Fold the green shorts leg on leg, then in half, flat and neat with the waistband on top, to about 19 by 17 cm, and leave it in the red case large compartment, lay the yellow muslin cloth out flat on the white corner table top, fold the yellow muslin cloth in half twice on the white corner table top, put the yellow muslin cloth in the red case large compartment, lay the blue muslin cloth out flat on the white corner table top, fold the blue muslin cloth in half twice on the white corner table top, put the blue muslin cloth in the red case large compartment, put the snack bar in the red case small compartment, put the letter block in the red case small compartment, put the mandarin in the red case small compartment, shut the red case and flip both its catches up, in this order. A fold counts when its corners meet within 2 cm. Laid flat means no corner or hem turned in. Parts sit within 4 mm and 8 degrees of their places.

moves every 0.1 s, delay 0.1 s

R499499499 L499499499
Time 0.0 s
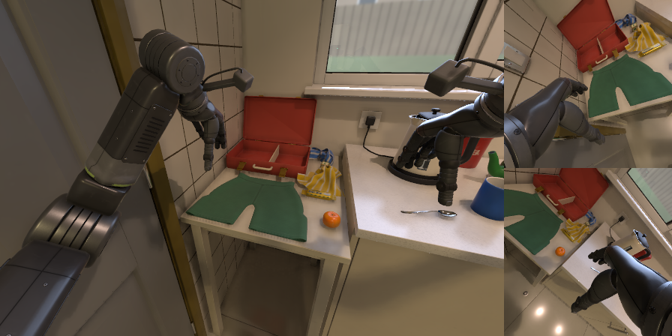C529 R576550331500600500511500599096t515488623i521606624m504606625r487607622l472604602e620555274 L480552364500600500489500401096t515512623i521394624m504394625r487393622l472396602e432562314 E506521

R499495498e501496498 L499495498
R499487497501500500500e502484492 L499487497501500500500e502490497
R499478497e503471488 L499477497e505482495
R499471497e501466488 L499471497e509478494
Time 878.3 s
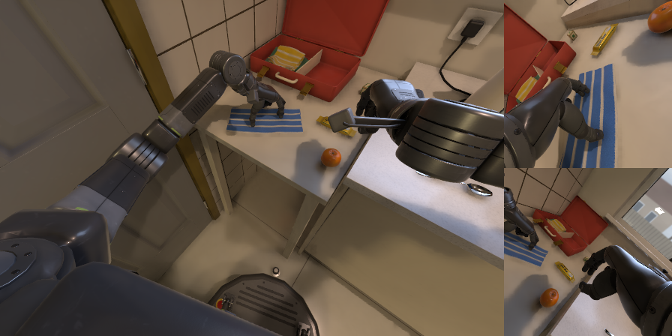C556 R554575332508591542518458589020t515529624i523564625m506565625r490540566l479539560e620551262 L507617381501600501413502451085t516504624i524403626m507403625r490460566l478461559e432592317 E519550

L498501499499489501500
L499501499499489501500
L499501498500489500500
L499501498500488500500t501500500
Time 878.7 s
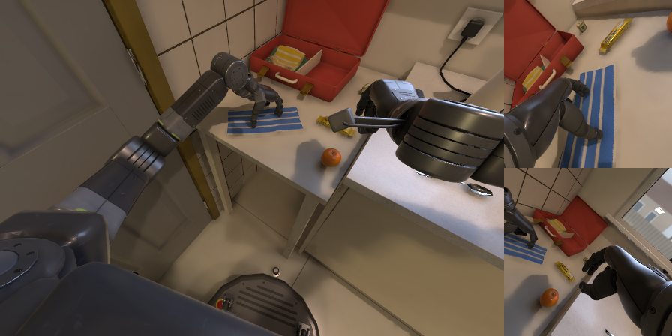C556 R554575332508591542518458589020t515529624i523564625m506565625r490540566l479539560e620551262 L506617381501600501421501439085t514503624i524403626m506403625r490460566l478461559e432593316 E519550

L498501498500488500500
L499501498500489501500t502500500
L499501499500489501500
L500501498500489500500
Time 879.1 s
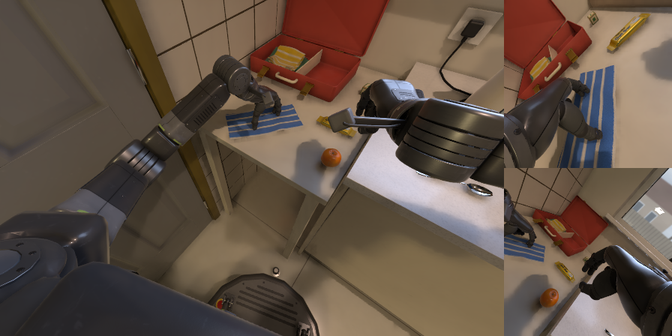C556 R554575332508591542518458589020t515529624i523564625m506565625r490540566l479539560e620551262 L506617381501600501432502427085t514503624i524403626m506403625r490460566l478461559e432594316 E519550

L499501498500488500500t502500501
L499501498499488500500
L499501498499489500500t502500500
L500501498500489500500
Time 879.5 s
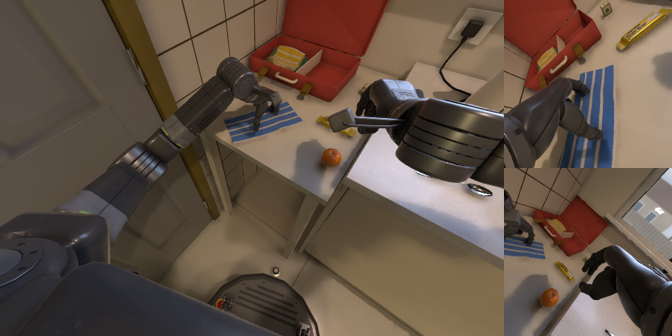C556 R554575332508591542518458589020t515529624i523564625m506565625r490540566l479539560e620551262 L506617380501600501444501417085t514504625i524403626m506403625r490460566l478461559e433596315 E519550

L500501498500489501500t501494501i500503501m500503500r500500499l500500499
L499501498500488501500t501488502i500506501m500507500r500500497l501500497
L499501499500488500500
L499502499500489500500t501492501m500504500r500500497l501499497
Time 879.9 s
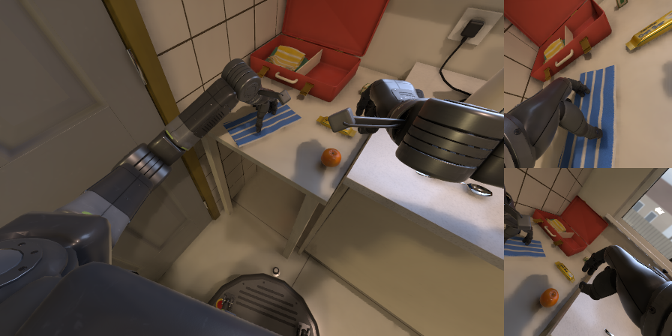C556 R554575332508591542518458589020t515529624i523564625m506565625r490540566l479539560e620551262 L505617380501600501460501408074t514498626i523409627m506409625r490460563l479461557e435597315 E519550

L500502499500489500500t501497500r500500497
L500501498500490500500t502500500i500499500m500499500r500500497l500500498
L500501498500491500500t502501499i500498499m500498500r500500497l500500498
L500501498500493500500t502502499r500499498
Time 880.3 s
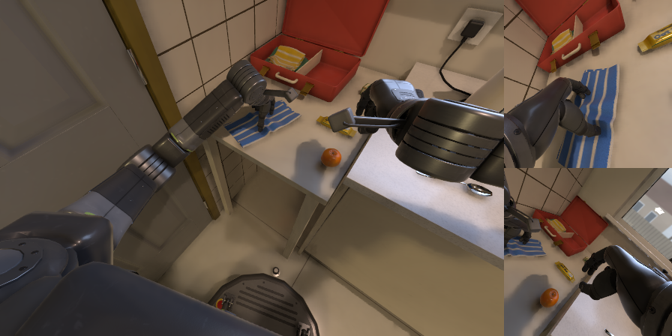C556 R554576332508591542518458589020t515529624i523564625m506565625r490540566l479539560e620551262 L505617380501600501471501404072t513496626i524409627m506409625r490460560l479460554e437598315 E519550

L500501498500495501500t502503499r500499500l500500501
Lt501501500i500501500m500501500r500499502l500500502
Lr500500503l500500502
L500501499500500500500t501500500l500500502
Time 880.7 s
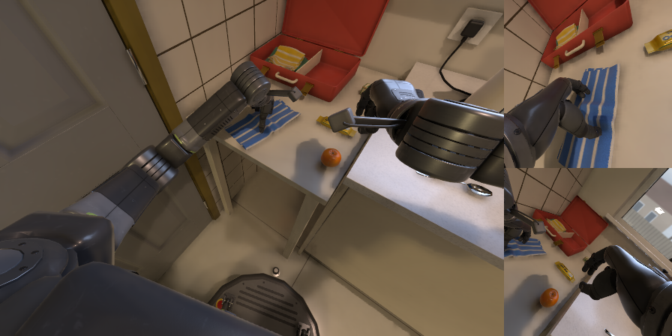C556 R554575332508591542518458589020t515529624i523564625m506565625r490540566l479539560e620551262 L505617380500600501477501403075t514498625i524408626m507408625r490459561l479460555e438598315 E519550

Lr500501502
Lt501501500l501501502
Lr499500502
Ll500500501
L499501499500499500500t501502500i500498500m500498500r500500501l500500501
L499501498500498500500t501506500i500494500m500494500r500500501l500500501
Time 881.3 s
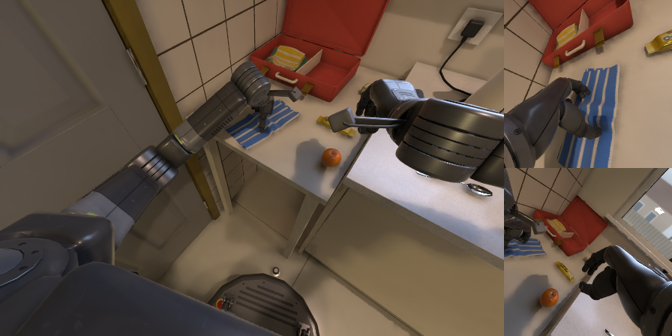C556 R554575332508591542518458589020t515529624i523564625m506565625r490540566l479539560e620551262 L505617380501600501478501403075t514499625i523408626m507409625r490460564l479461558e438598315 E519550

L499501498500496500500t501508500i500492500m500491500r500500502l500500501
L500501498500495501500m500492500l500500501
L500501498500494501500t501505499
L500501498500494500500
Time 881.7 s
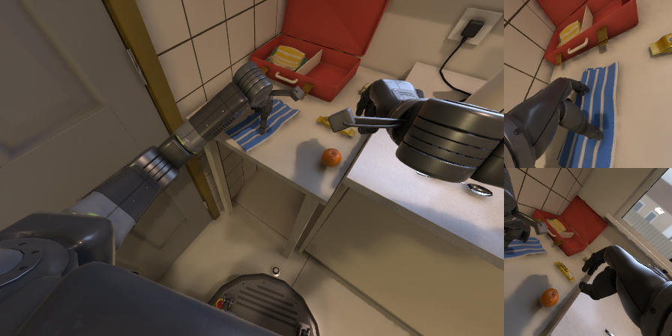C556 R554575332508591542518458589020t515529624i523564625m506565625r490540566l479539560e620551262 L505617380500600501485501401091t514506625i524400626m507400625r490460566l478461559e439598315 E519550

L499500498500494500500t502503499m499498500
L499500498500495500500t502503499
L500500499500495500500
L500500499500494500500
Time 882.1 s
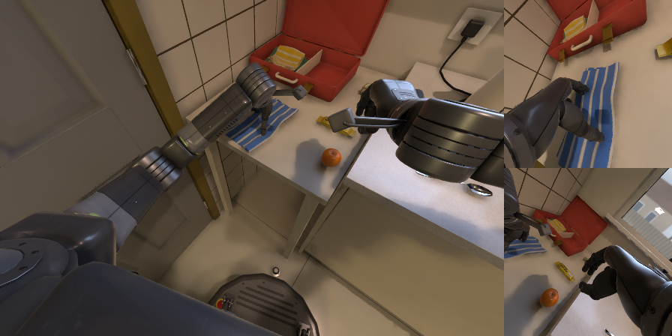C556 R554575332508591542518458589020t515529624i523564625m506565625r490540566l479539560e620551262 L505617379501600501493501400094t515509624i524400626m506399625r490460566l478461559e441599314 E519550

L499500499500494501500t501500500
L499500499500494501500t500499500
L499500499500495500500t500498501m500501501
L499500499500496500500
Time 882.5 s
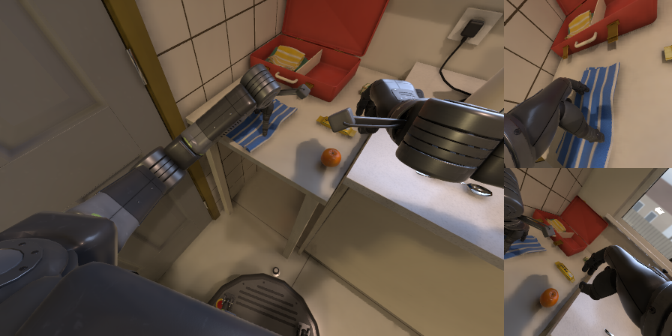C556 R554575332508591542518458589020t515529624i523564625m506565625r490540566l479539560e620551262 L505617379500600502499502400094t515508624i524400626m506398625r490460566l478461559e443599314 E519550

Lm499501500
L500500499m499501500
Lt500496501m500501500
Lt500491502i500503501m500503500r500500498l501500498
Lt501487502i500505501m500505500r500500497
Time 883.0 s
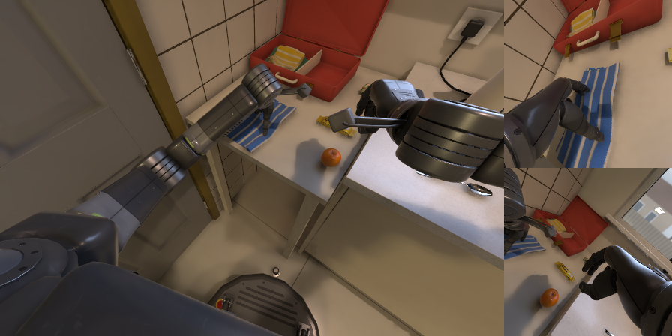C556 R554575332508591542518458589020t515529624i523564625m506565625r490540566l479539560e620551262 L505617379500600501501501400092t514507624i524400626m506399625r490460566l478461559e443599314 E519550

Lr500500497l501500497
Lr500500497
Lt501496500r500500497l501500498
Lt501499500i500499499m500499500r500500497l500500498
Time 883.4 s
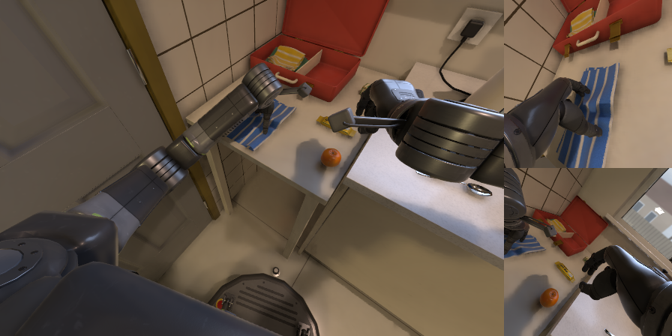C556 R554575332508591542518458589020t515529624i523564625m506565625r490540566l479539560e620551262 L505617379500600501501501400079t515499626i523405627m506404625r490460562l479461556e443599315 E519550

Lt500501500
L499497499500500500500t500501499r500499499l500499499
L499494499t500502500m500499500r500499501l500499501
L499490499501502499500i500499500
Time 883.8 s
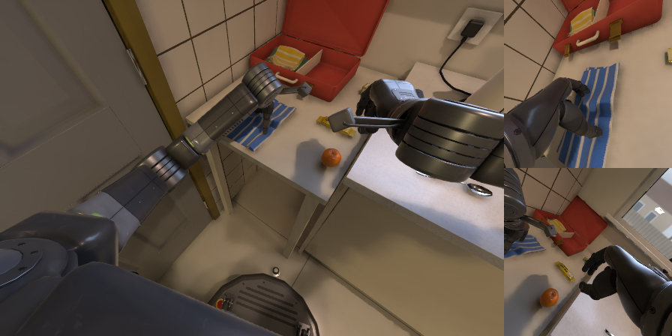C556 R554576332508591542518458589020t515529624i523564625m506565625r490540566l479539560e620551262 L505616379499600500501500400082t515500625i524404626m506403625r490459560l479460554e443598315 E519550

L498486498503504499500t500506500i500496500m500497500r500501504l500501504
L495485494504507500500r500501505l500501504
L495489494503505500500
hold
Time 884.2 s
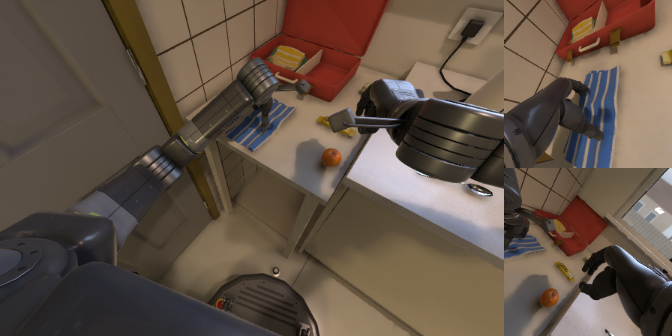C556 R554575332508591542518458589020t515529624i523564625m506565625r490540566l479539560e620551262 L503611378500600505495505400091t515506625i524400626m506400625r490460566l478461559e440598315 E519550

hold
L498497496501502500500m500501500
L495494493502504500500t500495500i500505500m500506500
L491492489503507500500t500489500i500511500m500512500
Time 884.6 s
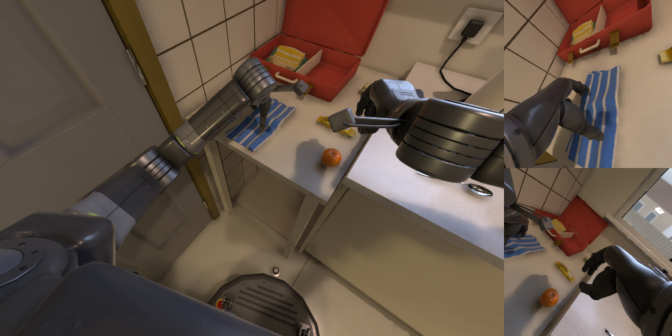C556 R554575332508591542518458589020t515529624i523564625m506565625r490540566l479539560e620551262 L503611376500600506492506401088t515505625i524402626m506402625r490460566l478461559e438598314 E519550

L489491487504509499500m500512500
L487493484505511498500t500491499i500509499m500512500
L485497483505512498500t500491500i500509500m500505500
L484499483506513498500t500497500i500504500m500505500
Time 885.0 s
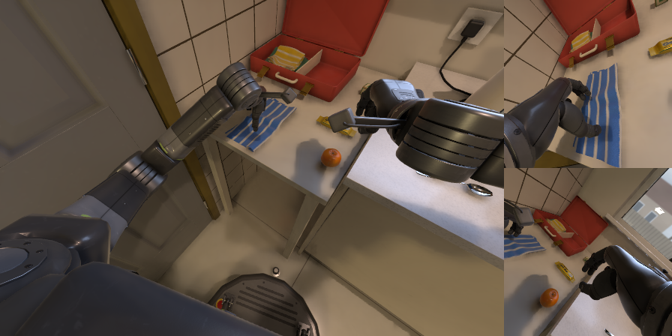C556 R554575332508591542518458589020t515529624i523564625m506565625r490540566l479539560e620551262 L498608371503599512478513403060t515492624i524415626m506417626r490460566l478461559e428600310 E519550

L484499483506514498500t500496500i500505500
L485500482506514498500t500497500
L485500482506514497500t500497500
L485501482506512497500t500496500i500502500m500503500
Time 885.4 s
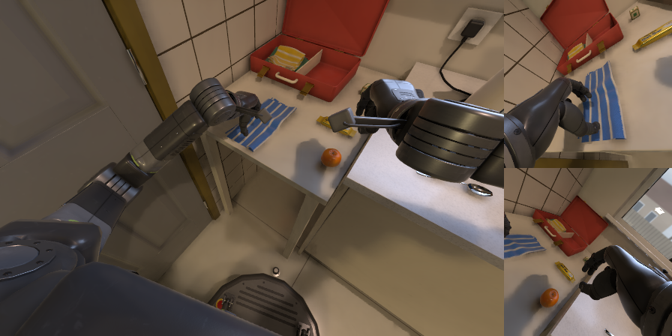C556 R554575332508591542518458589020t515529624i523564625m506565625r490540566l479539560e620551262 L492609364509598520460522411053t515488625i524420626m506419626r490460566l478461559e414601303 E519550

L486503483505510497500t500499500i501500500m500501500
L487506484504509498500i500499500
L489508485504508498500i500499500
L491508488503507498500
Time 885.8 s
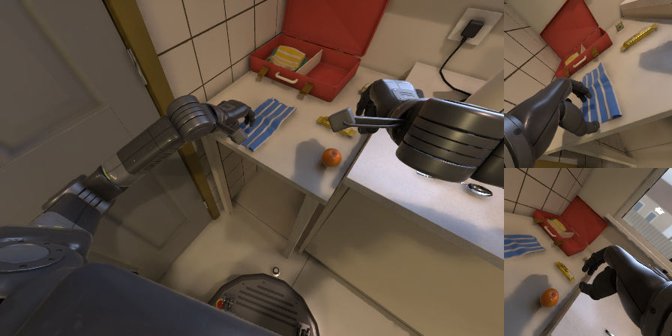C556 R554575332508591542518458589020t515529624i523564625m506565625r490540566l479539560e620551262 L488611358515596525450529419051t515486625i524420626m506420626r490460566l478461559e402601294 E519550

L493507491502505498500
hold
hold
L500499499
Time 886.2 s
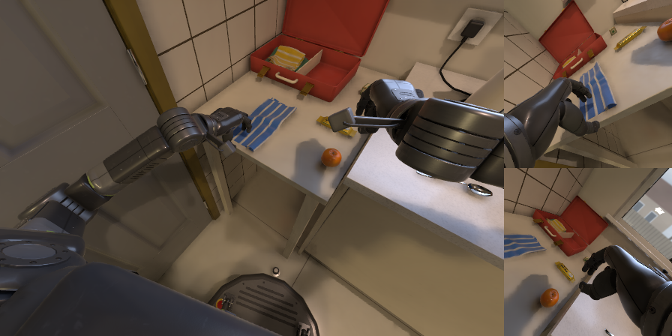C556 R554575332508591542518458589020t515529624i523564625m506565625r490540566l479539560e620551262 L486613356518595526447532422051t515486625i524420626m506420626r490460566l478461559e397600291 E519550

L500499499
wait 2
L504497502499500501500
L509494506499499503500
L515491510498498504500
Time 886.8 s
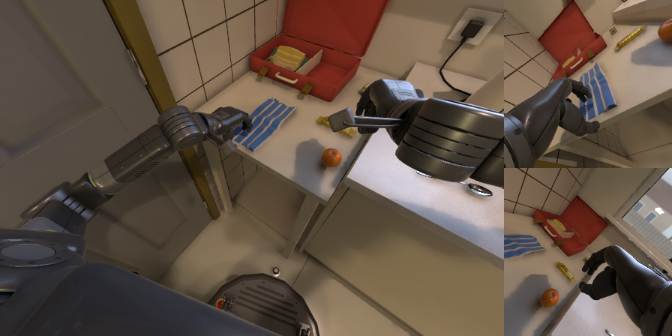C556 R554575332508591542518458589020t515529624i523564625m506565625r490540566l479539560e620551262 L487612357516595525446530421051t515486625i524420626m506420626r490460566l478461559e400600293 E519550

L518490512498498505500
L521489514497497505500
L523489515497497506500
L524491515497497506500
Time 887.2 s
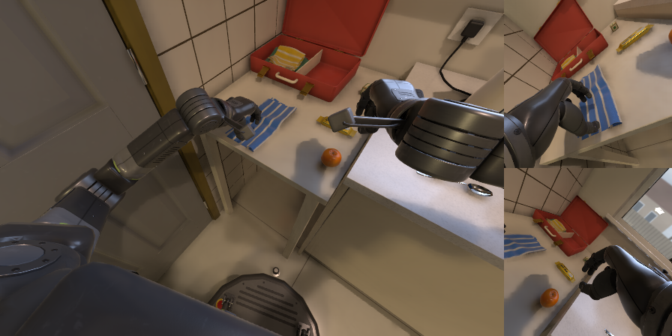C556 R554575332508591542518458589020t515529624i523564625m506565625r490540566l479539560e620551262 L495609363509597521448523418051t515486625i524420626m506420626r490460566l478461559e412600303 E519550

L524493516497497506500
L524496515497497505500
L524498515497498505500
L524499515498498505500
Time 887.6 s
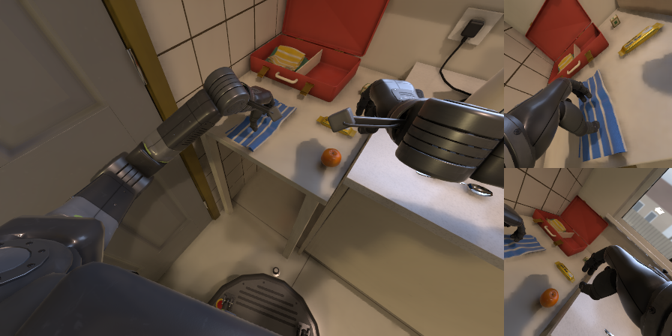C556 R554575332508591542518458589020t515529624i523564625m506565625r490540566l479539560e620551262 L504607370500599517449515415051t515486625i524420626m506420626r490460566l478461559e427598312 E519550

L525499516498498505500
L525500515498498505500
L525500515498498505500
L524501515498498505500
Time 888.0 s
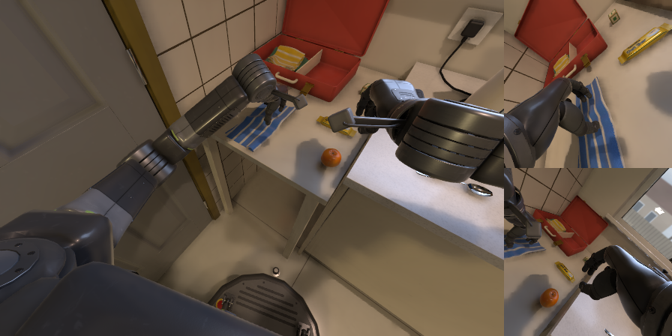C556 R554575332508591542518458589020t515529624i523564625m506565625r490540566l479539560e620551262 L514608376493599513451508413051t515486625i524420626m506420626r490460566l478461559e441594317 E519550

L524501515498498505500
L521504515498499504500
L518506513499499503500
L513507510500499502500
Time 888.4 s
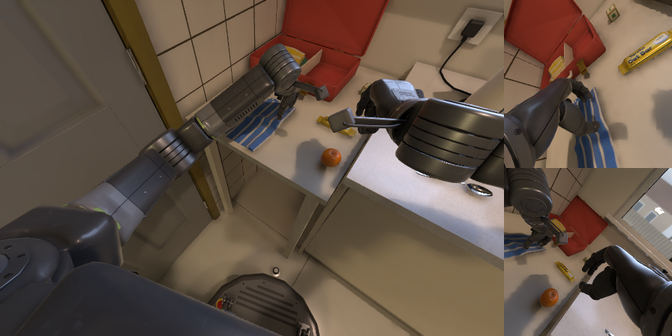C556 R554575332508591542518458589020t515529624i523564625m506565625r490540566l479539560e620551262 L522610383486599509452501412051t515486625i524420626m506420626r490460566l478461559e453589320 E519550

L510506507500500502500
L506506503
L504505500
L502505498
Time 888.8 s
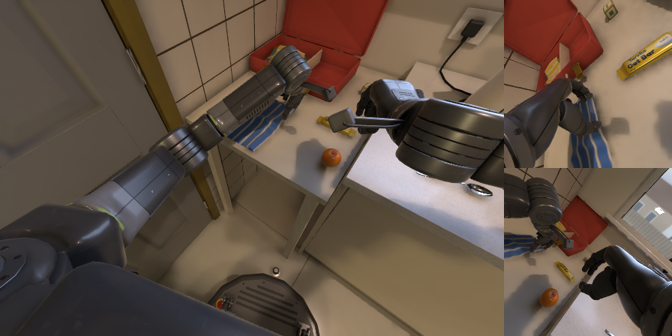C556 R554575332508591542518458589020t515529624i523564625m506565625r490540566l479539560e620551262 L525612385484598509452500412051t515486625i524420626m506420626r490460566l478461559e457588320 E519550

L501505498e499500500
L501505498
L501503498
L501504498
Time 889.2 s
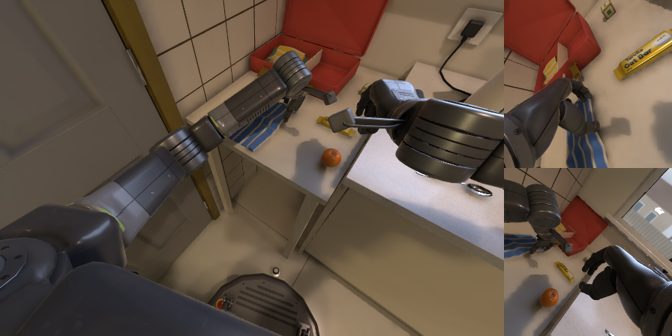C556 R554575332508591542518458589020t515529624i523564625m506565625r490540566l479539560e620551262 L526615384484598509452500412051t515486625i524420626m506420626r490460566l478461559e457588320 E519550

L501504498
hold
hold
hold
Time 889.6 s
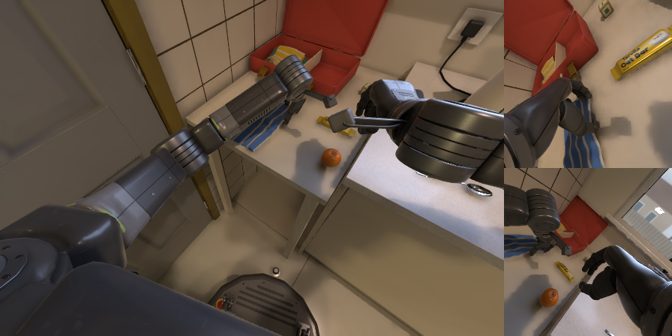C556 R554576332508591542518458589020t515529624i523564625m506565625r490540566l479539560e620551262 L527616384484598509452501412051t515486625i524420626m506420626r490460566l478461559e457589320 E519550

hold
L499499499
L499500499
L499501500
L499501500
hold
L499500499
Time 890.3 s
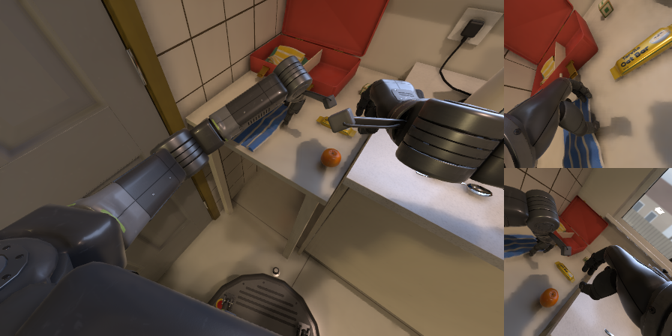C556 R554576332508591542518458589020t515529624i523564625m506565625r490540566l479539560e620551262 L527617384484598509452501412051t515486625i524420626m506420626r490460566l478461559e457589320 E519550

L498501499
hold
hold
Li500501500
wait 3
L500494499500500500500
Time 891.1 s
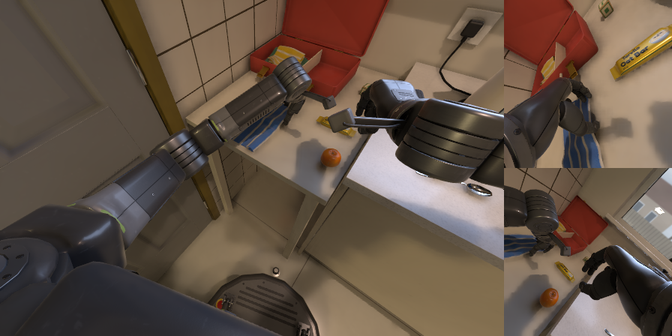C556 R554576332508591542518458589020t515529624i523564625m506565625r490540566l479539560e620551262 L527617384485598509452501412051t515486625i524420625m506420626r490460566l478461559e456590320 E519550

L499490498
L496484496501500498500
L491482493501500496500
L483483489502501494500
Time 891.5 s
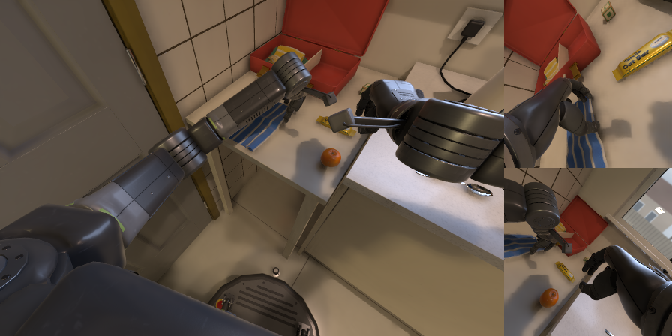C556 R554576332508591542518458589020t515529624i523564625m506565625r490540566l479539560e620551262 L525612383487599510452503412051t515486625i524420626m506420626r490460566l478461559e454589320 E519550

L476485486503502493500
L473491484503502494500
L474495485502502495500
L474498485502502495500
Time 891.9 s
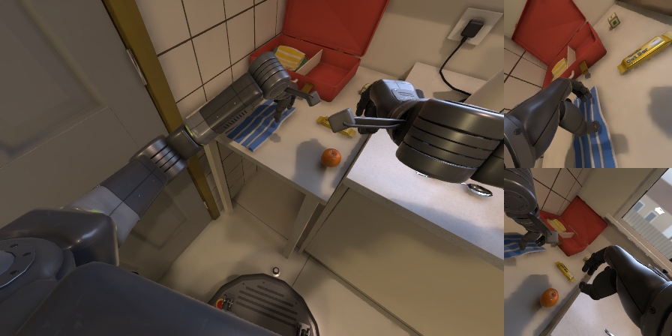C556 R554575332508591542518458589020t515529624i523564625m506565625r490540566l479539560e620551262 L515608376497599515450512414051t515486625i524420626m506420626r490460566l478461559e441594317 E519550

L473498486502503495500
L472498486502503495500
L472498486502503496500
L472499485502502496500
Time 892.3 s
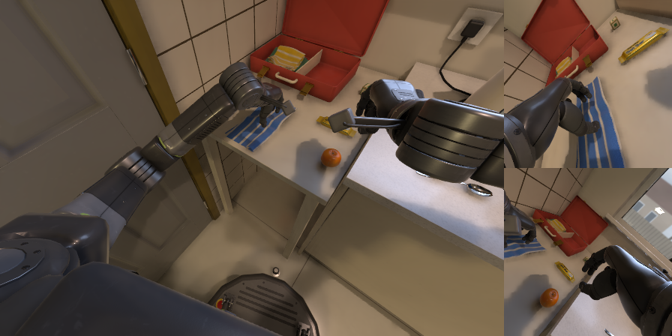C556 R554575332508591542518458589020t515529624i523564625m506565625r490540566l479539560e620551262 L506608372504598518448518416051t515486625i524420626m506420626r490460566l478461559e427598312 E519550

L473499485503502495500
L474500484503502495500
L476500484502502496500
L478503483502502496500e467498481
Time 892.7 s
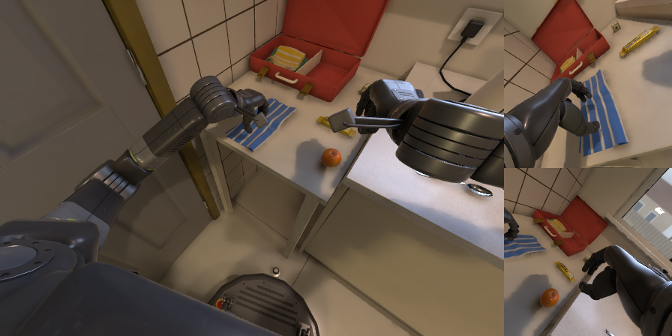C556 R554575332508591542518458589020t515529624i523564625m506565625r490540566l479539560e620551262 L496608366510597522447524419051t515486625i524420626m506420626r490460566l478461559e413600304 E519550

L479506482502502496500
L480509482502502496500
L482510483502502497500
L486509486501501497500
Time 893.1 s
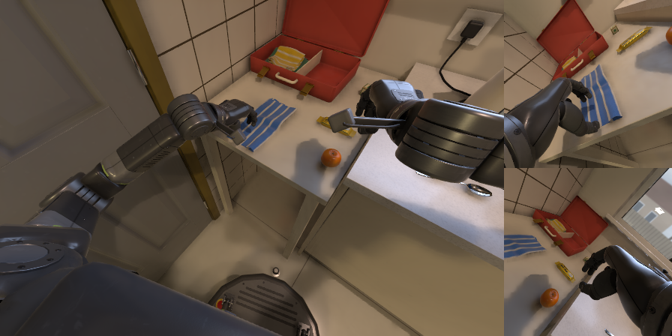C556 R554576332508591542518458589020t515529624i523564625m506565625r490540566l479539560e620551262 L488611359516596525446530421051t515486625i524420626m506420626r490460566l478461559e401599295 E519550

L490507489501500498500
L495503494
hold
hold
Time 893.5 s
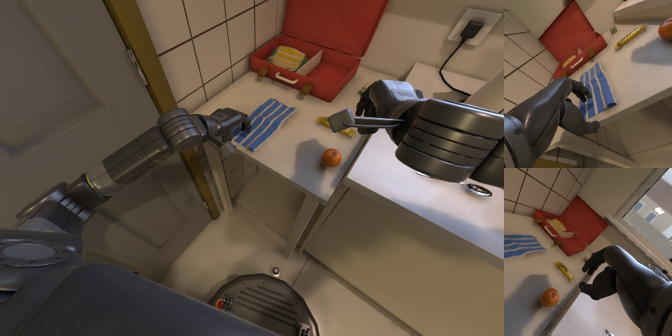C556 R554576332508591542518458589020t515529624i523564625m506565625r490540566l479539560e620551262 L486613356518595526447531421051t515486625i524420626m506420626r490460566l478461559e397599291 E519550

hold
hold
L501503498500501500500i500499500m500499500
L501508498
L500511497
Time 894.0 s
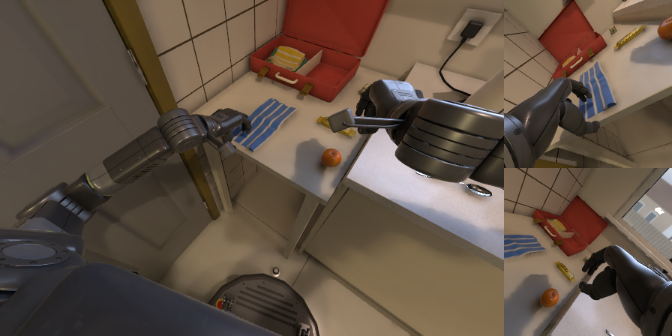C556 R554576332508591542518458589020t515529624i523564625m506565625r490540566l479539560e620551262 L486615356518595526446531422052t515486625i524420625m506420626r490460566l478461559e397600290 E519550

L500510497
L500506498
L500502499
hold
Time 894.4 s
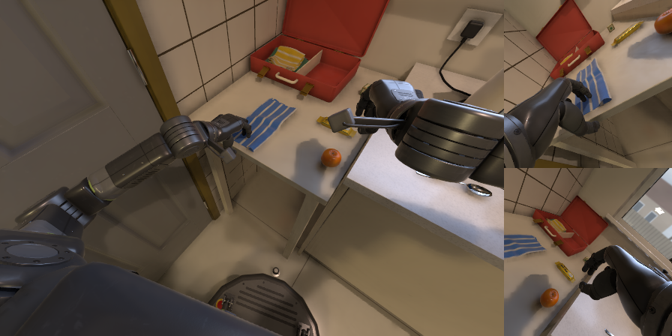C556 R554576332508591542518458589020t515529624i523564625m506565625r490540566l479539560e620551262 L486618356518595526446531422052t515486625i524419625m506419626r490460566l478461559e396601289 E519550

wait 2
L500500499
L500503499
L500504500
L500503499
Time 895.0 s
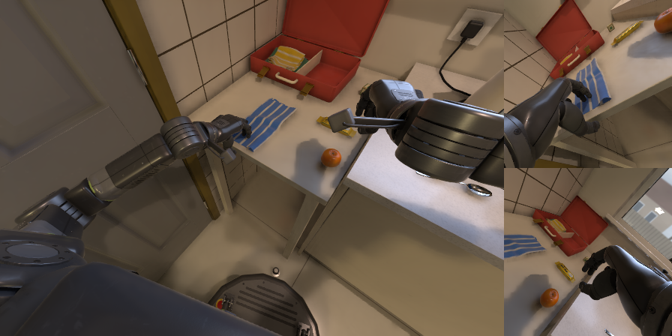C556 R554576332508591542518458589020t515529624i523564625m506565625r490540566l479539560e620551262 L486619356518595526446531422052t515486625i524419625m506419626r490460566l478461559e396601288 E519550

L500501499t500497500i500501500m500502500
Lt501493499i500504500m500504499r500500498l501500499
L500500499t500499500i500501500m500501500r500500501l501500501
L499500498501500500500t500495499i500503499m500504499r499500500l501500500
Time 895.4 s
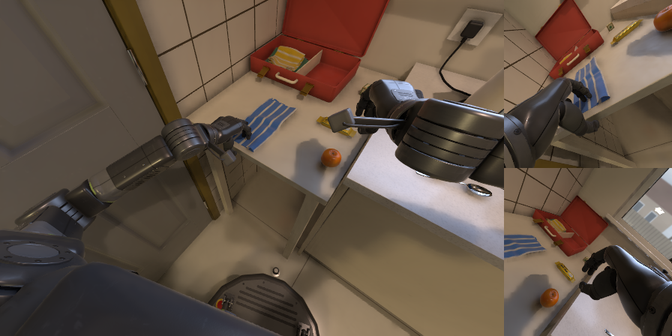C556 R554576332508591542518458589020t515529624i523564625m506565625r490540566l479539560e620551262 L486620356518595526446531422046t515482624i524422626m506421625r490460565l479461559e396601288 E519550

L499500497502500499500t500499500i500503500m500502500r500500501l500500501
L498500497503500499500t500498500i500502500
L498500497503500498500t500494500i500503500m500504500r500500498l500500499
L498500497502500498500t500499500i500503500m500505500r500499500l501500500
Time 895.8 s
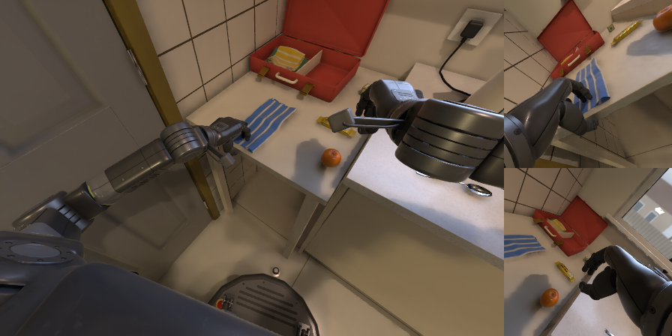C556 R554576332508591542518458589020t515529624i523564625m506565625r490540566l479539560e620551262 L485620355519594529447534423042t515480624i524424625m506422625r490460566l479461560e395601286 E519550

L498500496502500498500t500498500i500505500r500500501l500500501
L498500496503500498500m500505500r500500501l500500501
L498500496504500498500t500497500i500504500m500505500
L498500497504500498500m500505500
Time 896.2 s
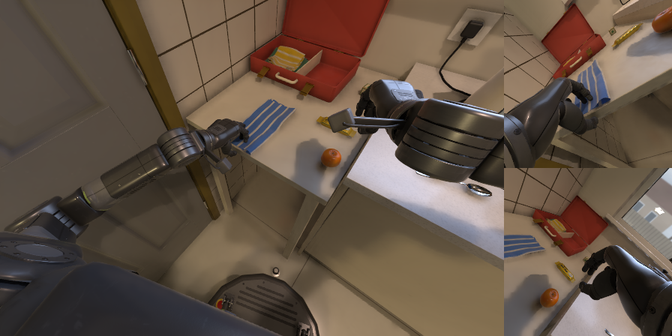C556 R554576332508591542518458589020t515529624i523564625m506565625r490540566l479539560e620551262 L484620354522592532448539424035t515478624i524428625m506426625r490460566l479461560e393602282 E519550

L498500497504500497500t500497500i500504500m500505500
L498500497504500497500t499500500i500501500m500501500
L498500496504500497500t500495499i500503499m500504499r500500499l500500499
L498500496505500497500t500499500i500503500r499500500
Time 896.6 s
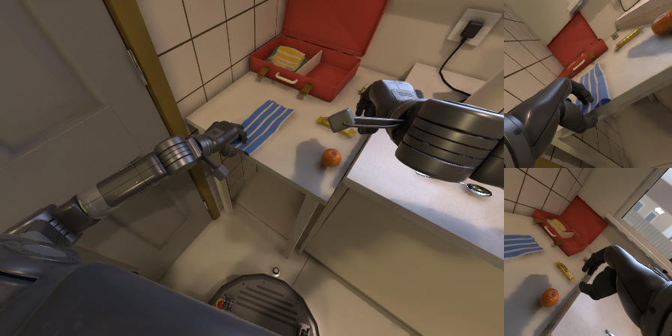C556 R554576332508591542518458589020t515529624i523564625m506565625r490540566l479539560e620551262 L484620353525589538449545427030t515475624i524431625m506428626r490460566l479461560e391603278 E519550

L498500496506500496500t500497500i500504500m500506499r499500500
L498500496506500495500i500504500m500505500r500500501
L498500496507500495500t500499500i500501500m500502500r501500500
L498500497507500495500t500496499i499503499m500502499
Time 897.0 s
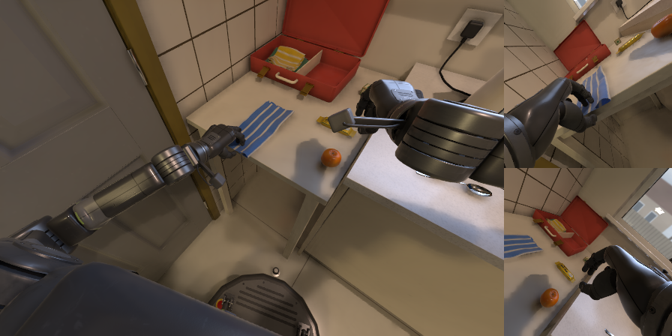C556 R554576332508591542518458589020t515529624i523564625m506565625r490540566l479539560e620551262 L483620352531583546453555432022t515472624i524435625m506434625r490460566l478461559e391605271 E519550

L499500497506500496500t500499500i500501500m500502500l501500501
L499500499t500499500i500501500m500501500
L500500499t501493498i500503499m500504499r500500498l500500498
L500500500t500500501i500500501m500501500r499500500l500500499
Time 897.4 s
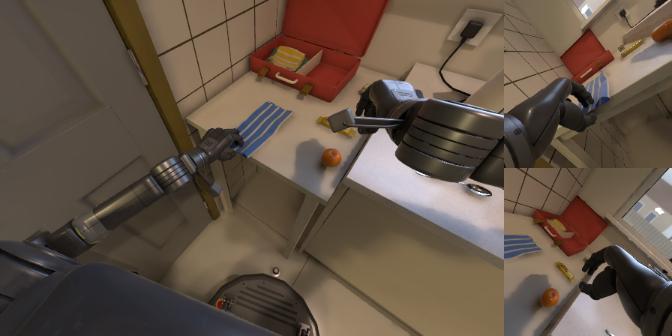C556 R554576332508591542518458589020t515529624i523564625m506565625r490540566l479539560e620551262 L483620352534579550455561435019t515470624i524437625m506436625r490460566l479461560e391608267 E519550

Lt500499500i500501500m500501500
Lt500494499i499504499m500504499r500499498l500500499
Lt500502501i500499500m500500501r500500501l500500501
Lr500500501
